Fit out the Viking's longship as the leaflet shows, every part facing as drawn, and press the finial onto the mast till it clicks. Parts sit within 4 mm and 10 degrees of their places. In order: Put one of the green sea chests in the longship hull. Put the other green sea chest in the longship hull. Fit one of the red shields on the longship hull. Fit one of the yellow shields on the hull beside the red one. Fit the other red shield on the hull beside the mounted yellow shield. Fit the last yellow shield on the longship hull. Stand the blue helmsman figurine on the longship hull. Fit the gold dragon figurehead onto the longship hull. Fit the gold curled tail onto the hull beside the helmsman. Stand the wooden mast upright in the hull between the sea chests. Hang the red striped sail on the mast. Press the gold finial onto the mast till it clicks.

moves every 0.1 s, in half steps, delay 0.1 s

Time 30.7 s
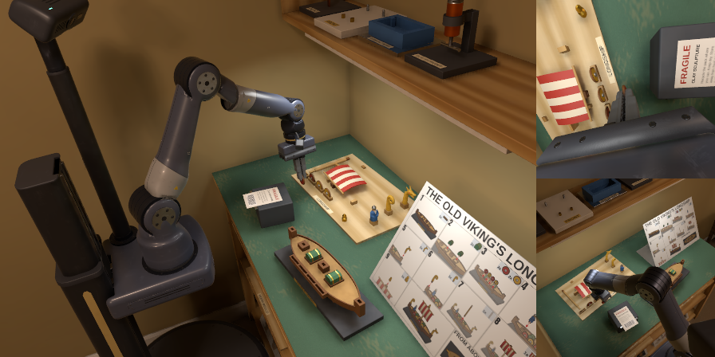C534 R508704542507598484409500459004e445597510

R485478394
R484478392500498500500
R484480392
R484480392
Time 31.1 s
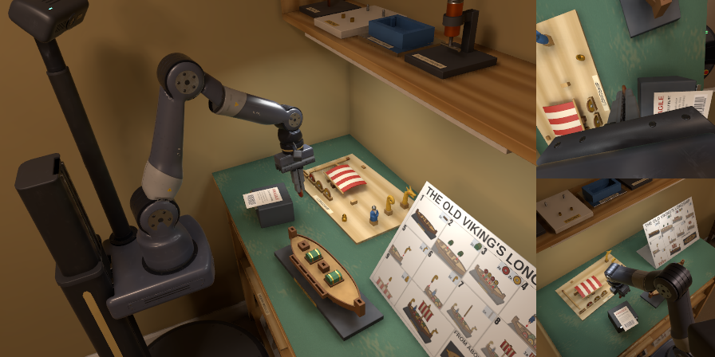C534 R505700522507599485410500457004e440593501

R484478397497498499500
R486478396
R486480396498498501500
R486480396
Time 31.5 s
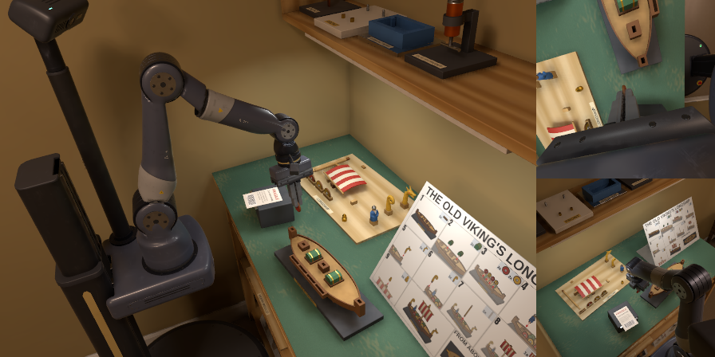C534 R502695496508598484410500456004e429588489

R485480394
R485480394499498498500
R486486396
R487506404
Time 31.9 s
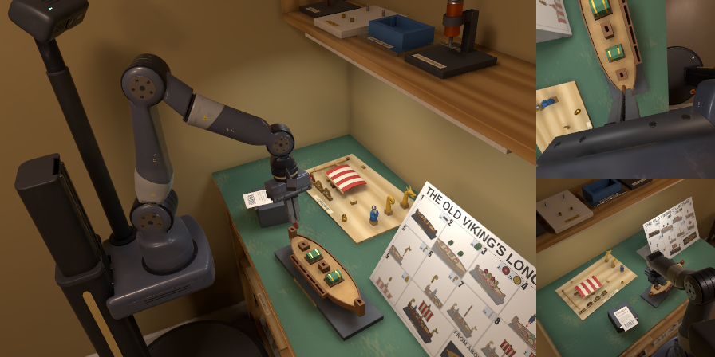C534 R499691473509598485411501455004e424587484

R490528418498500501500
R493542452
R498546483
R500530500
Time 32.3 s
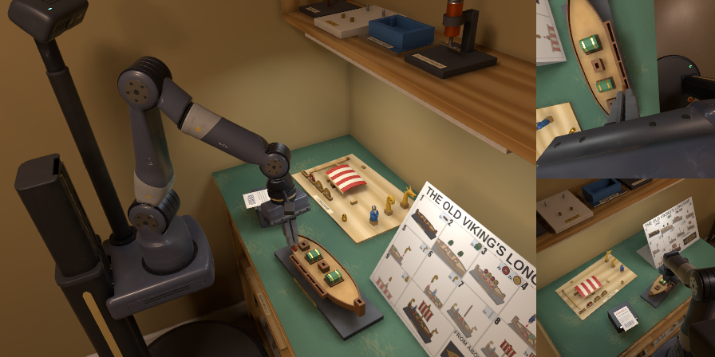C534 R497698459508598484411500455004e428588481

hold
R500500500
hold
hold
hold
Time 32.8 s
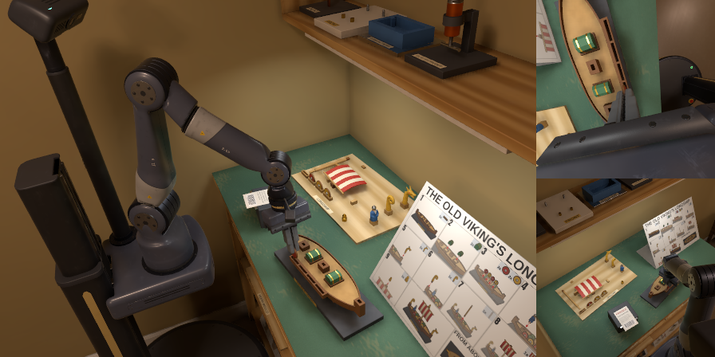C534 R497701459508598484411500455004e429588480

hold
R501500502
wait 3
R498506501
R497512499501500497500
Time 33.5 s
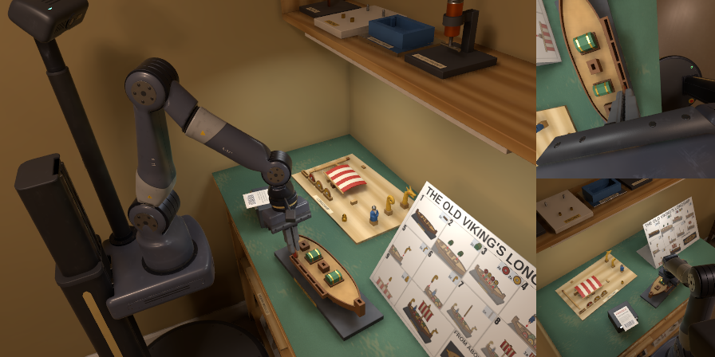C534 R498701459508598484411500455004e430588480

R499514498
R499510498
R500508500
R500506500
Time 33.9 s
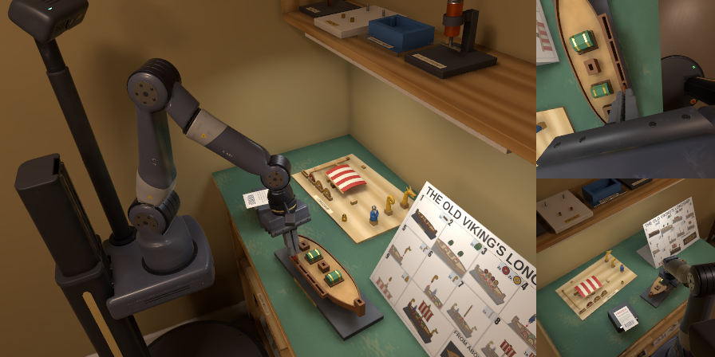C534 R497703459509598484411501455004e431589480

R500504500
hold
hold
hold
R500506500
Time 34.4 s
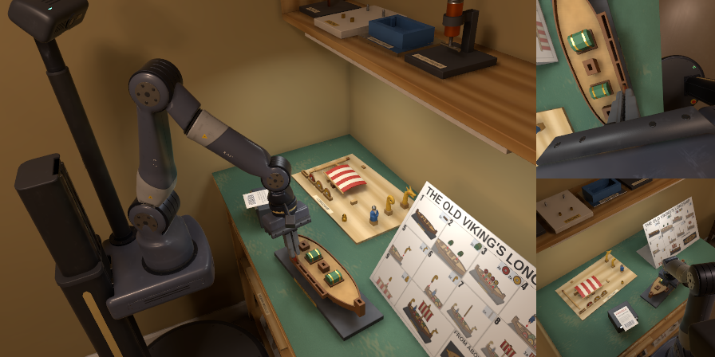C534 R497704459509598484411501455004e432589480

R498510501
R498508501
R500502500500500500516
hold
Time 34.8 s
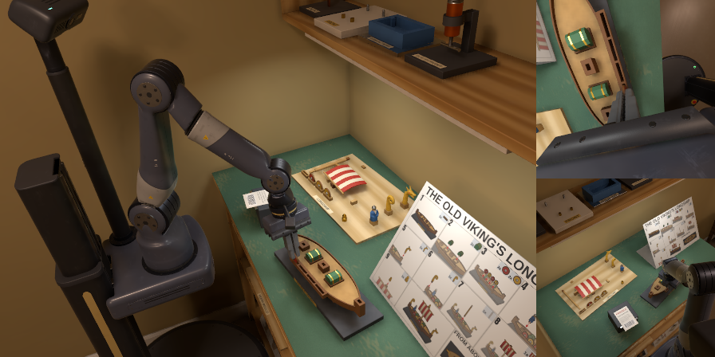C534 R497706459509598484411501455008e433589480

hold
hold
hold
hold
R499478498
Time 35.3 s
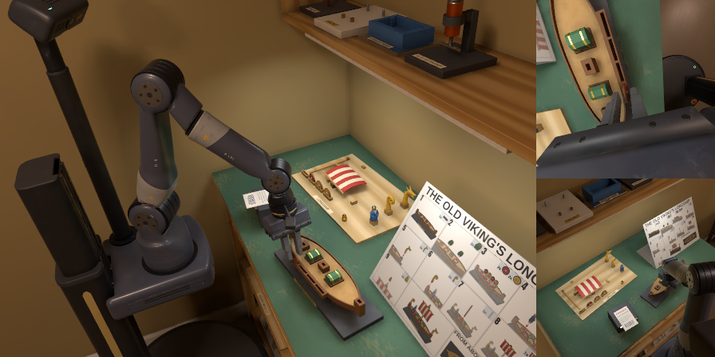C534 R498706459509598484411501455020e433589480

R500458504
R508450530
R515458559
R524480582
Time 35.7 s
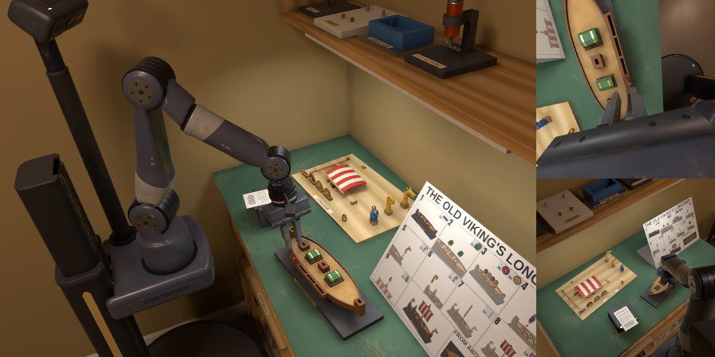C534 R499696466509598484411501455020e427587483

R526500592501502502500
R528510600
R528514600
R526516596500502500500
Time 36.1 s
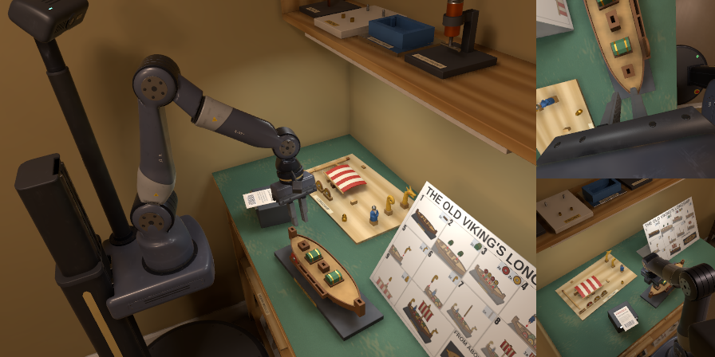C534 R504697484508598484410501456020e431588486

R527516598
R528516600502502499500
R527516598
R528516600503502501500
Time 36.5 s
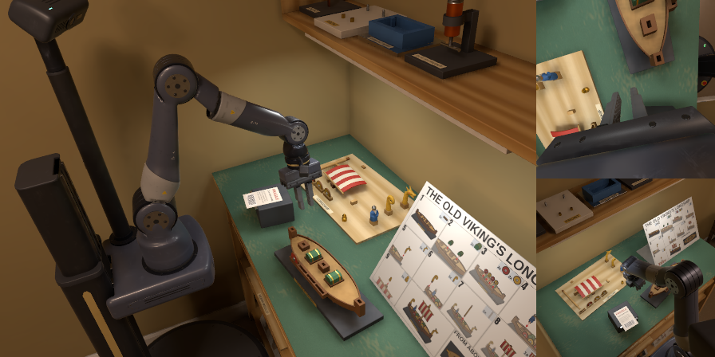C534 R510701509508598484410501457020e441593497

R527516598
R529516597
R528514595500502500500
R526514596
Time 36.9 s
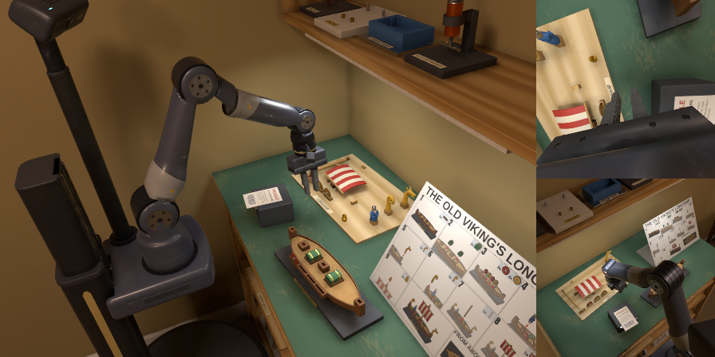C534 R516705531507598484409500459020e450599507

R526514596502502499500
R527516598
R525518590
R516526557
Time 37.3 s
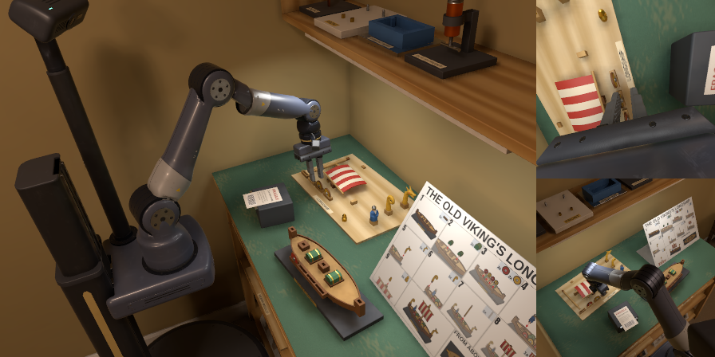C534 R521708552507598484409500460020e457609519

R506532526
R501522506
R500506500
R498498496500502500500
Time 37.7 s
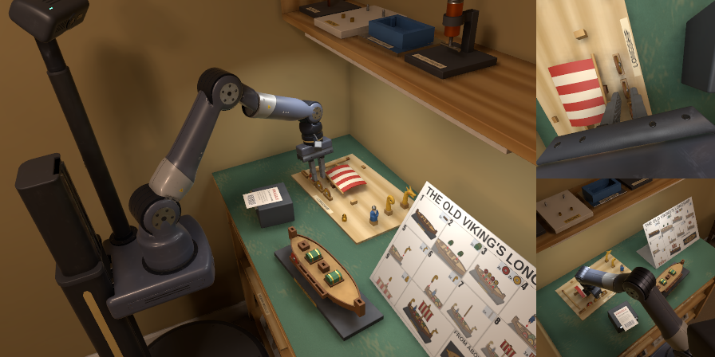C534 R522713556507598484409500459020e459612522

hold
R499498498
R499500498
R501510497
R502522499
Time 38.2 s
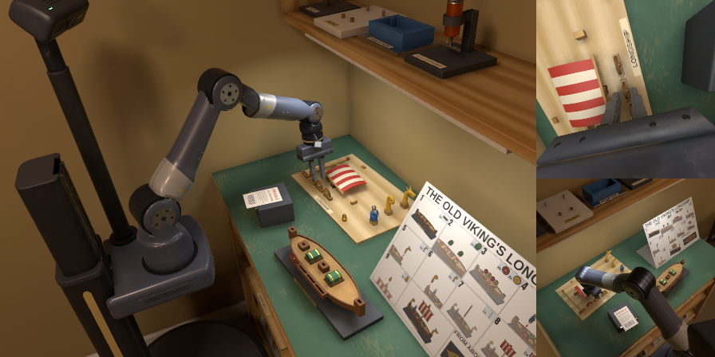C534 R522713556507598484408500460020e460612522

R502522499
R499516498
R498508496
hold
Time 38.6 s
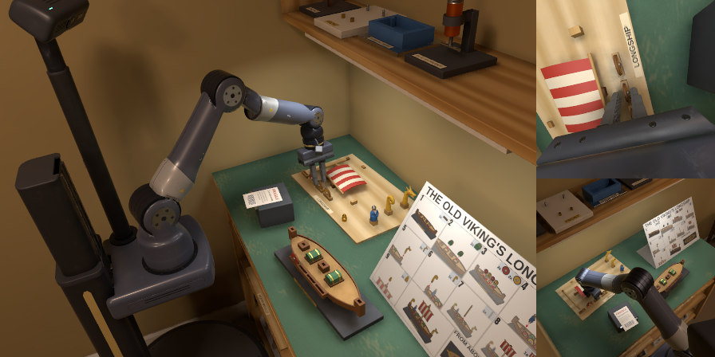C534 R523718556507598484408500460020e461614523

hold
R497498499500500500493
hold
hold
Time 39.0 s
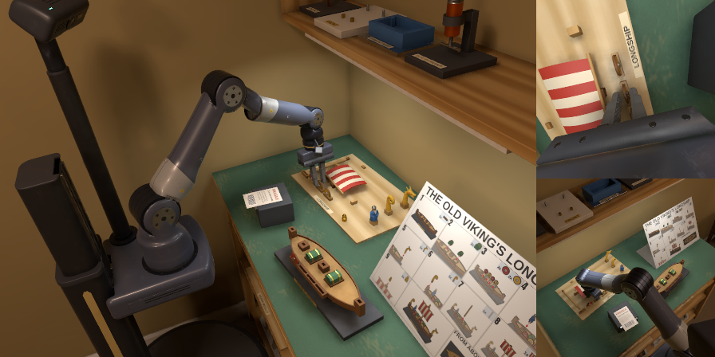C534 R523718556507598484408500460014e461614523

R499498498502500499495
hold
R499498498500500500497
R499500498
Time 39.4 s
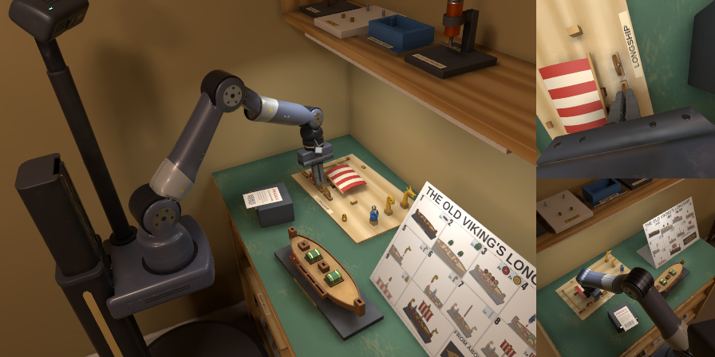C534 R523718556507598484408500460004e461614523

hold
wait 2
R499484498500500500504
R499468494
R493460472
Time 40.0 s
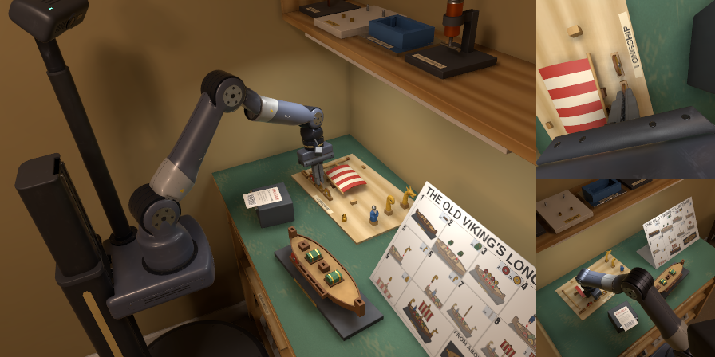C534 R523716556507598484408500460004e460613522

R487460444
R481466418500498500500
R478472404
R475476397
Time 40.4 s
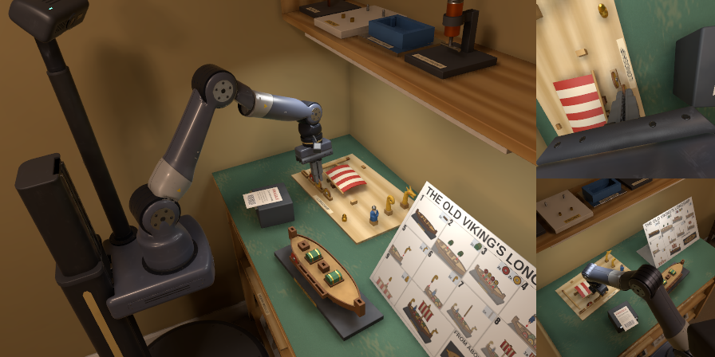C534 R520709542507598484409500459004e454604512

R475476397500498500500
R476478399
R477476396
R477476398498498501500
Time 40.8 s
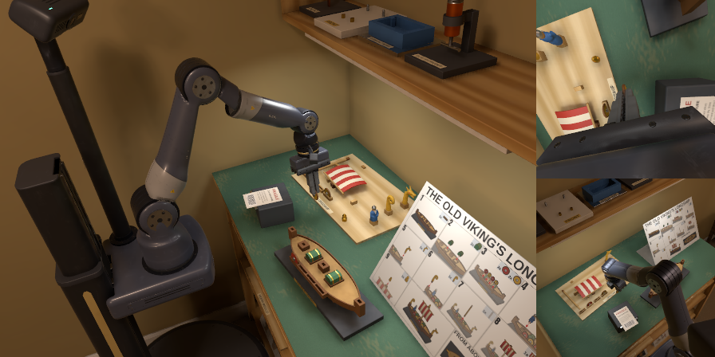C534 R516704520508599485409501459004e447596501

R475476397
R476478399500498500500
R477478398
R478478399
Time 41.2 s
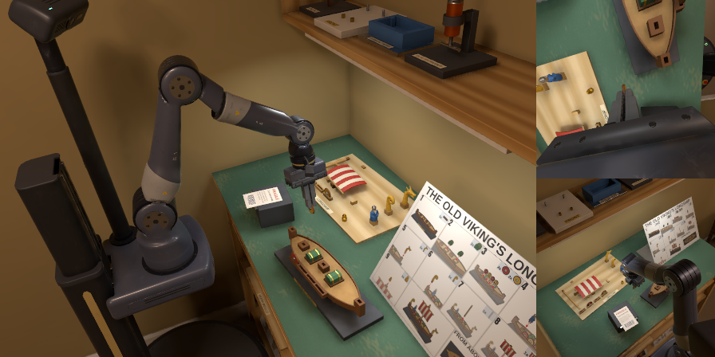C534 R511699497508599485410501457004e439591491

R477478400498498501500
R476476399
R478478399
R477480398500498500500
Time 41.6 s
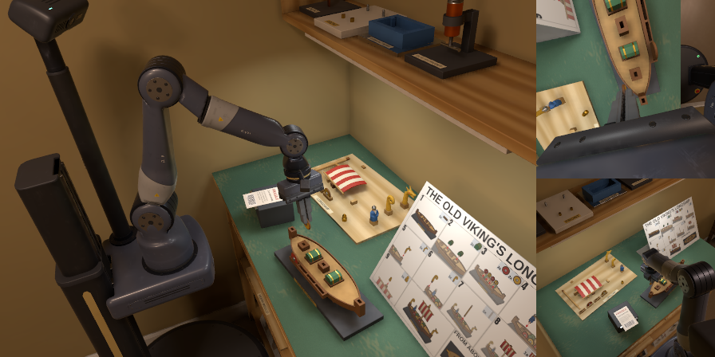C534 R507694475508599485410500456004e432589484

R478484399
R480506408
R483528424
R490542456
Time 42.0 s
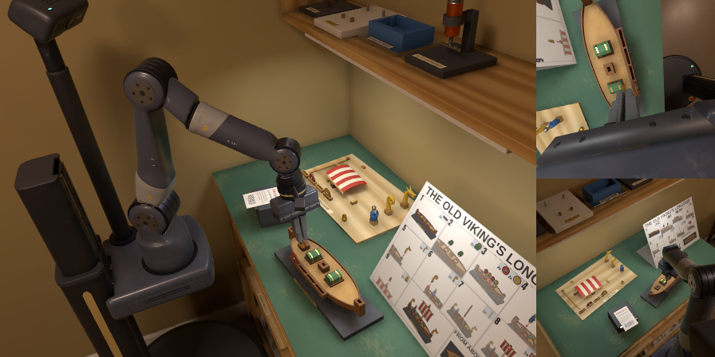C534 R502694454508599486411501455004e430589478

R498544486497498499500
R500528500
R499508503500500500500
hold
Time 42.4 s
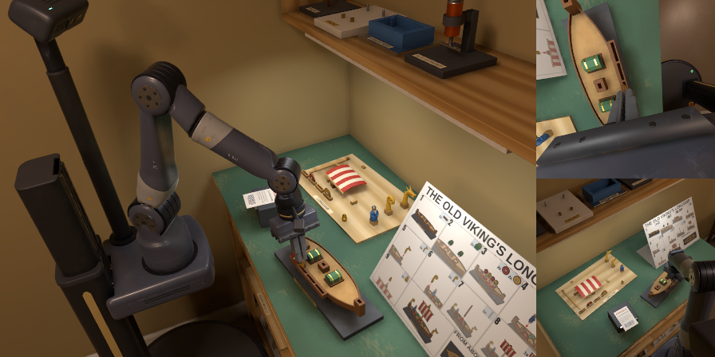C534 R502701451508598484411500455004e434590477

hold
R500506500
R502512499498502501500
R500512500
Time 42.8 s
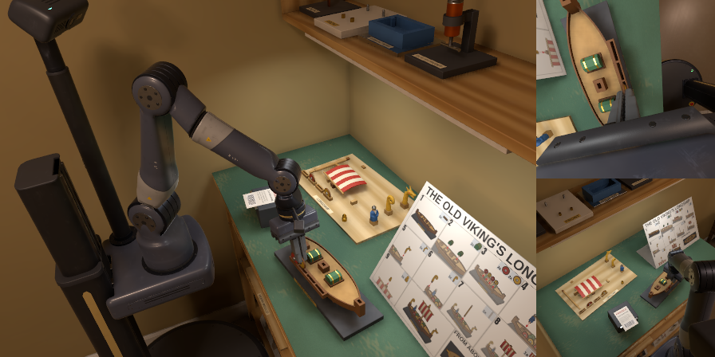C534 R502702451508598484411500455004e435590477

R500508500
R498508501
R500506500
R500504500
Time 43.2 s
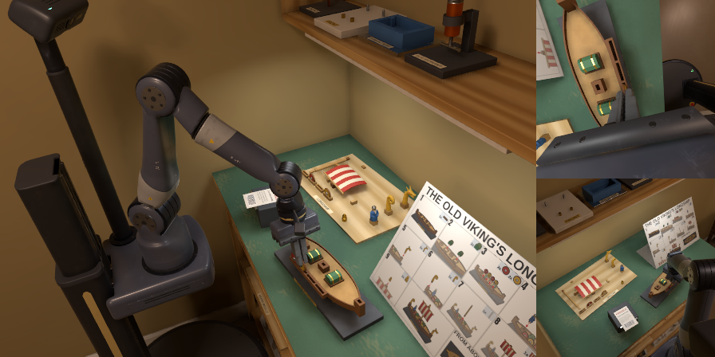C534 R502704451507598484410499456004e436591477

hold
hold
hold
R500504500
R500510500
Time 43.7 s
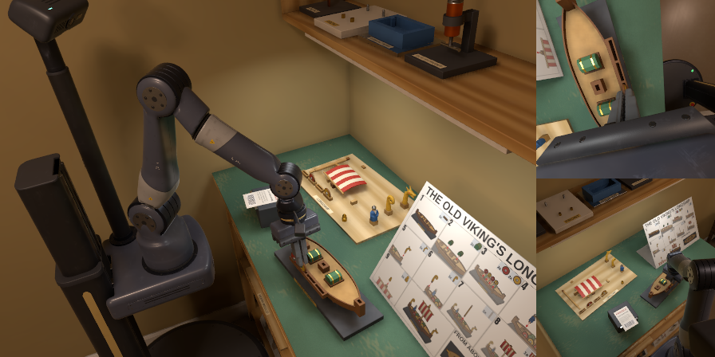C534 R502705451508598484410500456004e437591476

R498508501
R498502501501500502516
hold
R499500498500500500500
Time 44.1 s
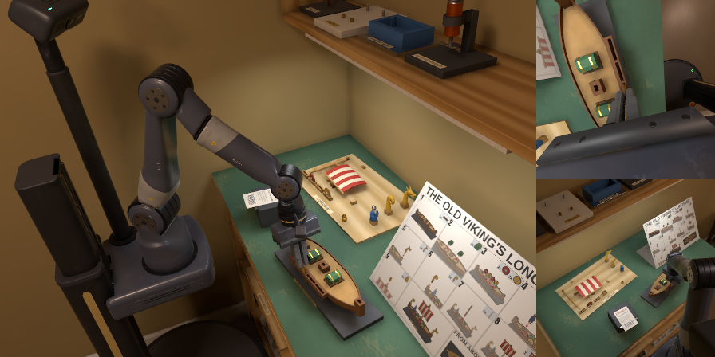C534 R502706451507599484410499455015e438591476

hold
hold
hold
R500476500
R501454506
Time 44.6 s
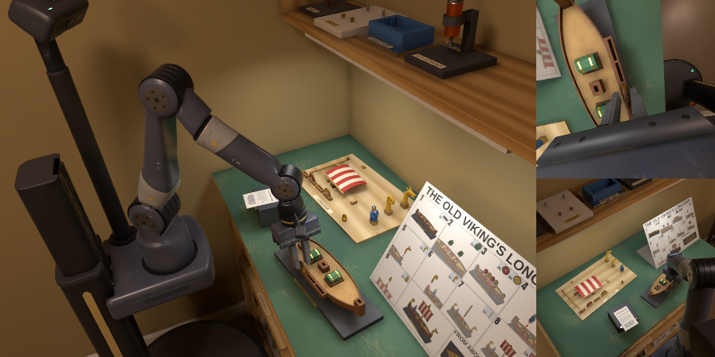C534 R502705451507598484410499455020e436591477

R506450535
R511458568
R514478593500502500500
R515500601
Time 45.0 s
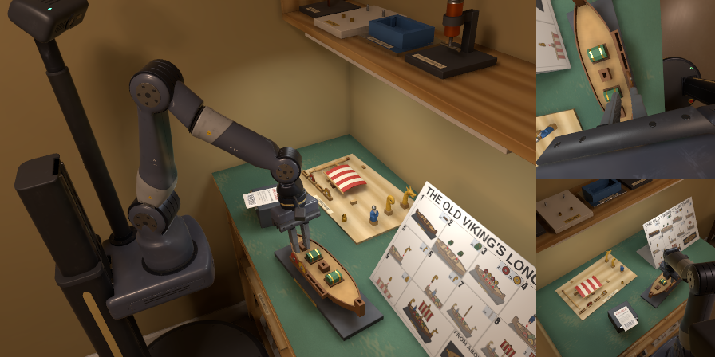C534 R503695461507598484410499456020e431589482

R516510608
R516514608
R515514606502502499500
R516516608
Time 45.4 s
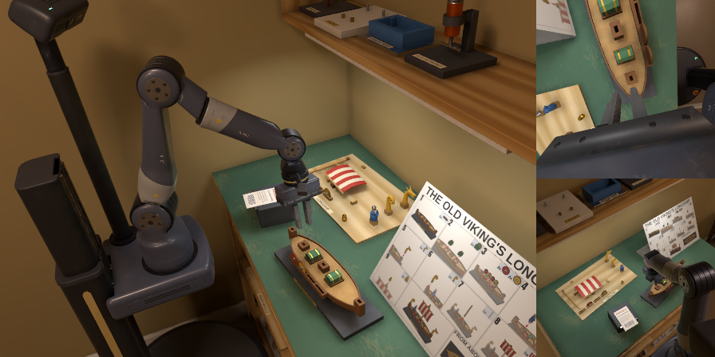C534 R506698484507598484410499457020e435590488

R518514607502502499500
R516514608
R515514606
R516514608502502499500
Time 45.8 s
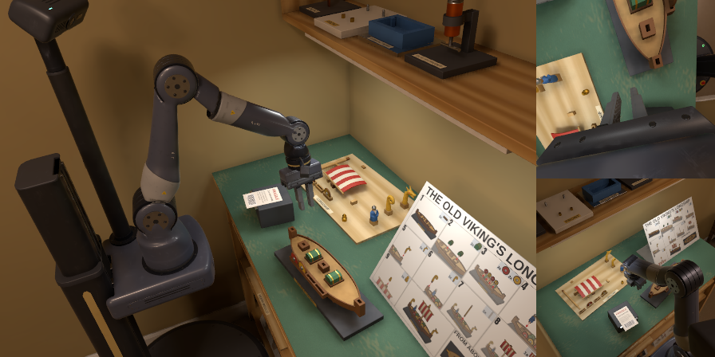C534 R510700508507598484409500458020e442593497

R517514605
R516514603
R517514605
R517512605500502500500
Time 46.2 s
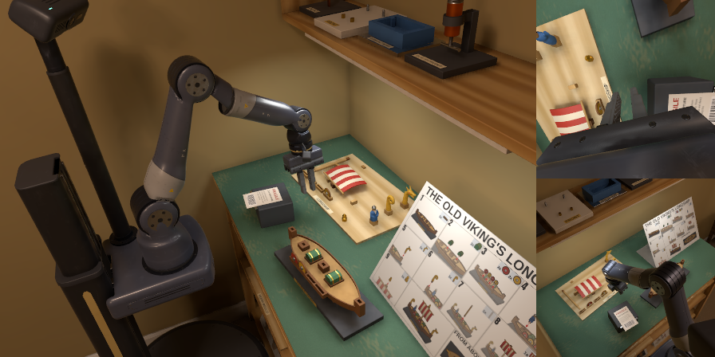C534 R512703528507598484409500459020e447597506

R517512605
R516514603502502499500
R516514603
R514516598
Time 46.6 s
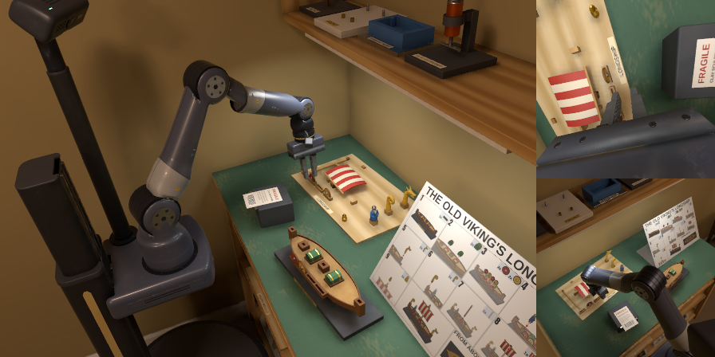C534 R516707555507598483408500460020e454608522

R508526567
R504532531
R503522510
R500506500
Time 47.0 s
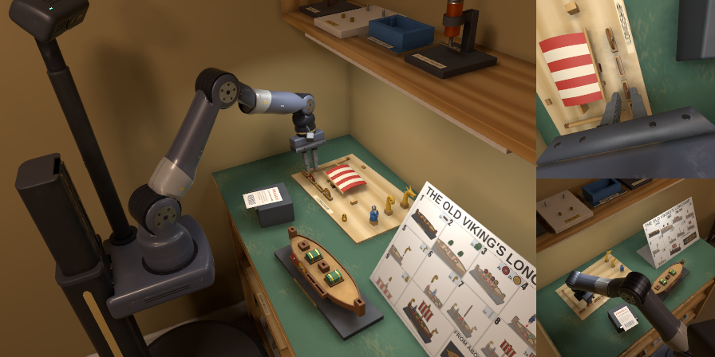C534 R518712567507598483408500460020e457614528

hold
hold
hold
hold
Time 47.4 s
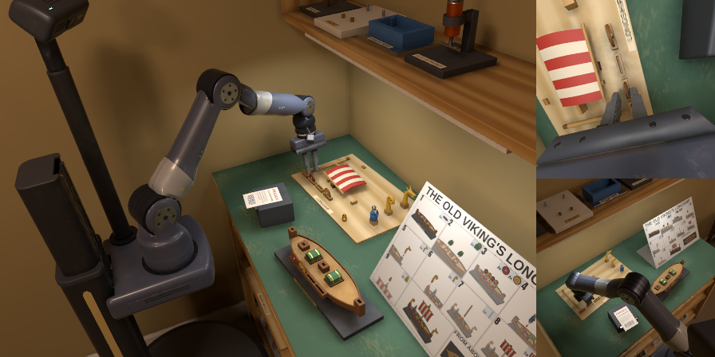C534 R518713567507598484408500460020e458614528

hold
R498496496
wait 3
R498512496
R498524496
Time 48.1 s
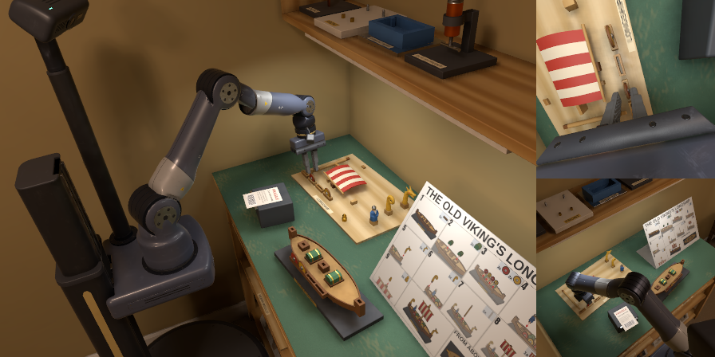C534 R518713567507598484408500460020e458614528

R499524498
R497516499501502502500
R496508497
R498502496500500500500
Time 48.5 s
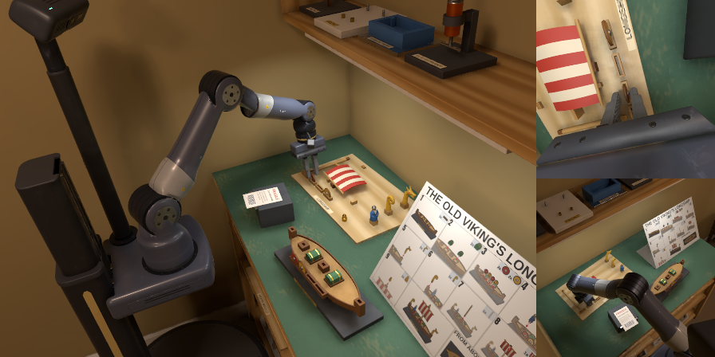C534 R518717567506598484408500461020e459616529

hold
R499498498500500500493
hold
R499498498
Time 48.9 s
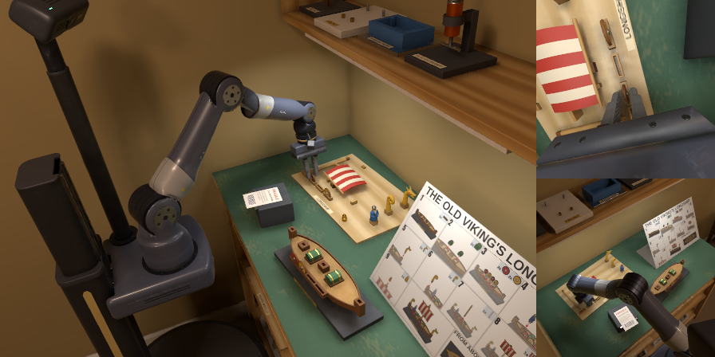C534 R518718567506598484408499461013e459616529

R499498498500500500495
hold
R499498498502500499497
hold
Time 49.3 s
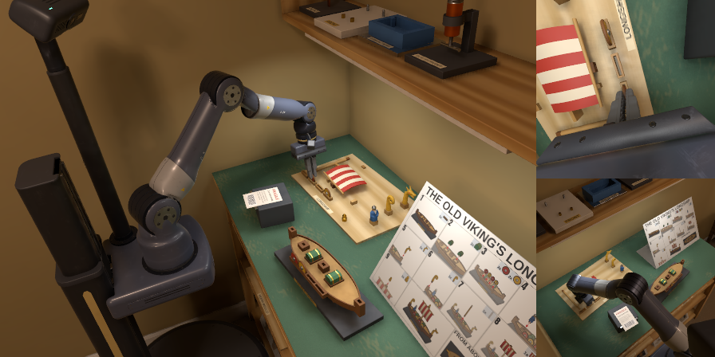C534 R518718567506598484408499461005e459616529

hold
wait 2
R499484498500500500504
R497468495
R496460473
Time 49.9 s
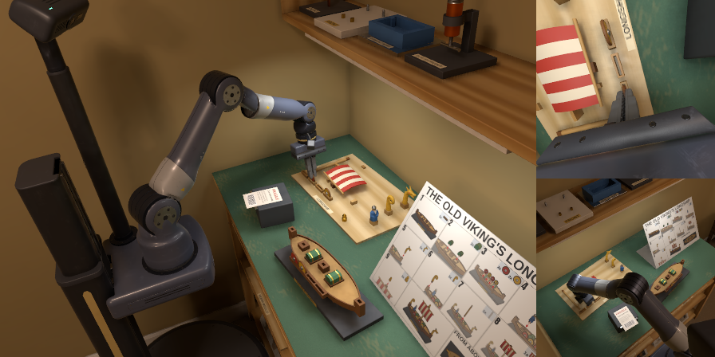C534 R518716567506599484408500461004e458615528

R492462446500498500500
R491470420
R490476405
R489480399
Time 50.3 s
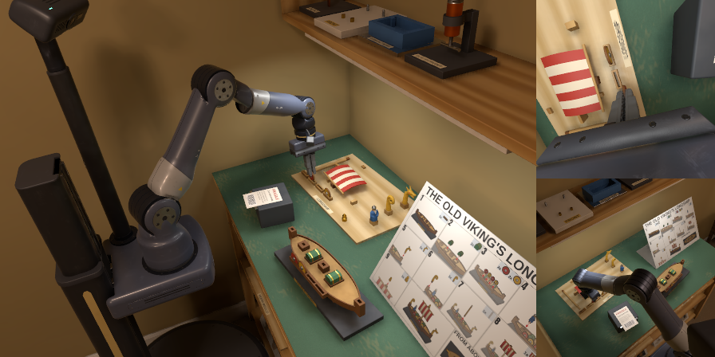C534 R517709554507599485408500460004e454606518

R486480398
R486480398498498501500
R486480398
R488480397
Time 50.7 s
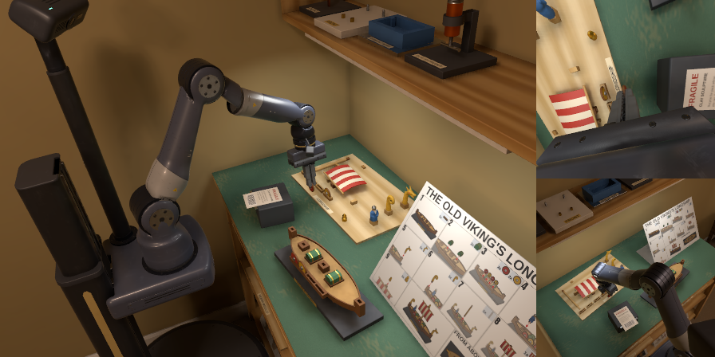C534 R515705535507599485409500459004e450600509

R488480397500498500500
R488480397
R487482400
R487482400
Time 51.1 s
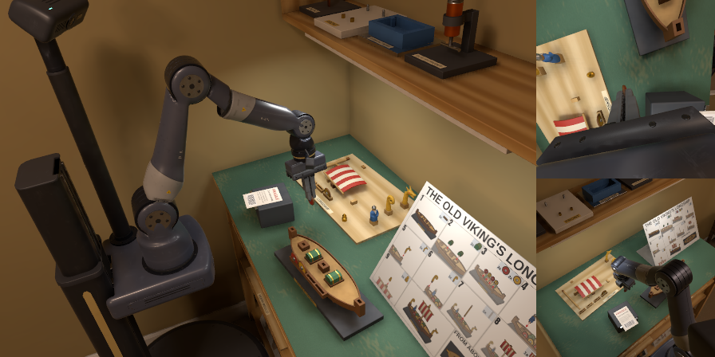C534 R513701510507599485409500458004e443593496

R488480397
R488480397499498498500
R487480400
R487480400
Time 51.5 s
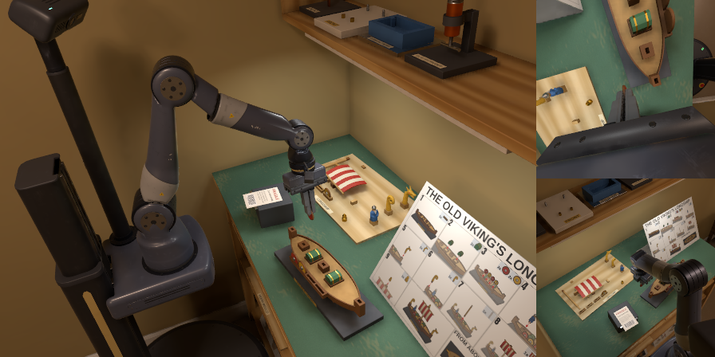C534 R510697487508599485410500457004e436590487

R489482399
R489482399498498501500
R490482401
R488484397
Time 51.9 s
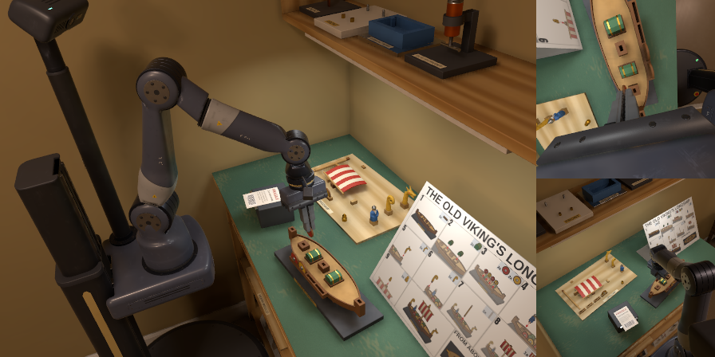C534 R508693465508599485410500456004e433589481

R488490401
R491510411500498500500
R493532426
R495544458
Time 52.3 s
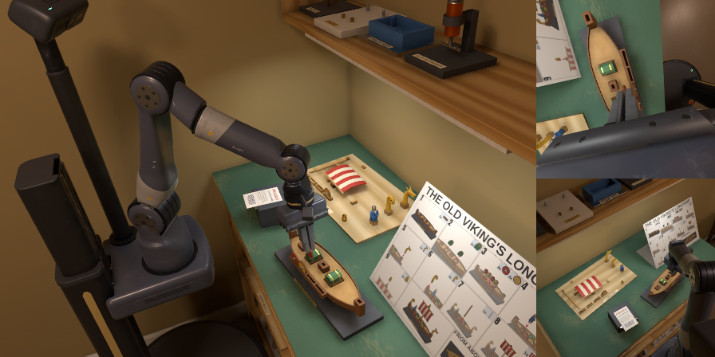C534 R507693445508599486411500455004e435590475

R498544487
R498526501
hold
hold
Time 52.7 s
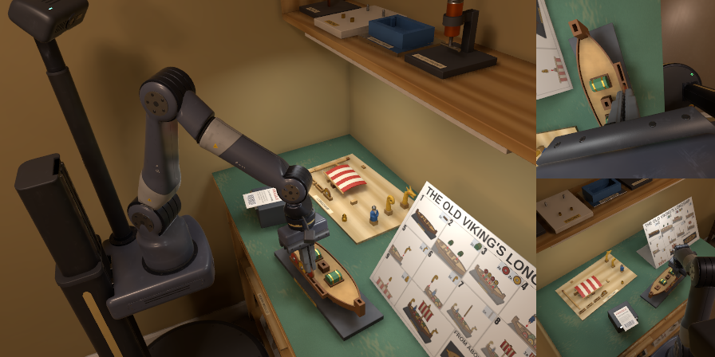C534 R506701441507599485411500455004e438592473

hold
R500500500
hold
R501500502
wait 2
